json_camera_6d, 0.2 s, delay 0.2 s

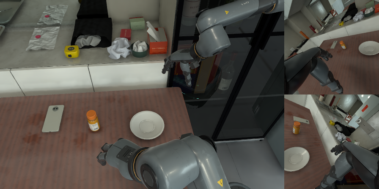R 134 -72 816, 1 68 73, -71 -51 49, 96, tips 17 -10 123, 29 103 124, 6 104 125, -18 103 121. L -33 179 534, 0 63 78, 79 48 -39, 96, tips 17 10 123, 29 -103 124, 6 -104 125, -18 -104 121. Camera 1542, -1 -68 -73
{"right": {"position": [0.134, -0.072, 0.816], "rotation": [-0.708, 0.523, -0.475, -0.706, -0.512, 0.489], "gripper": 0.096, "thumb": [0.017, -0.010, 0.123], "index": [0.029, 0.103, 0.124], "middle": [0.006, 0.104, 0.125], "ring": [-0.018, 0.103, 0.121]}, "left": {"position": [-0.033, 0.179, 0.534], "rotation": [0.614, -0.614, 0.497, 0.789, 0.476, -0.388], "gripper": 0.096, "thumb": [0.017, 0.010, 0.123], "index": [0.029, -0.103, 0.124], "middle": [0.006, -0.104, 0.125], "ring": [-0.018, -0.104, 0.121]}}

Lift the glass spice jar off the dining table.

{"right": {"position": [0.189, -0.048, 0.779], "rotation": [-0.876, 0.365, -0.315, -0.482, -0.640, 0.599], "gripper": 0.069, "thumb": [0.017, 0.006, 0.125], "index": [0.028, 0.091, 0.126], "middle": [0.006, 0.094, 0.125], "ring": [-0.016, 0.089, 0.121]}, "left": {"position": [-0.025, 0.168, 0.587], "rotation": [0.483, -0.777, 0.403, 0.874, 0.453, -0.173], "gripper": 0.075, "thumb": [0.017, -0.002, 0.124], "index": [0.028, -0.091, 0.125], "middle": [0.006, -0.092, 0.125], "ring": [-0.017, -0.092, 0.121]}}
